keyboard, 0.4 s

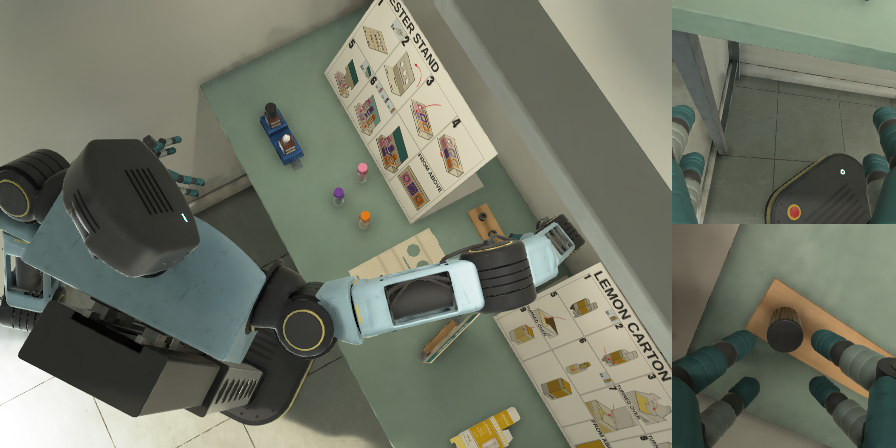R 408 1330 251, 0 100 0, -86 0 51, 35, tips 19 -26 131, 19 25 131, -19 26 131, -19 -26 131. L -340 1369 479, 72 64 26, 49 -21 -85, 112, tips 19 66 131, 19 -66 131, -19 -66 131, -19 66 131. Base. Camera 2177, 0 97 24, 100 0 0

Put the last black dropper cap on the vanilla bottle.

R> f2 x1
